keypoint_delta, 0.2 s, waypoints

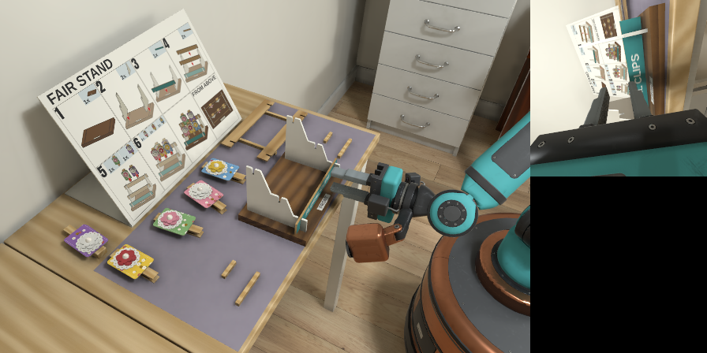R 149 647 670, -88 8 47, 8 100 -2, 32. Base. Camera 720, 0 69 73, 100 0 0

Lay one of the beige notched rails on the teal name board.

R485433546510552519532547513 B500500500
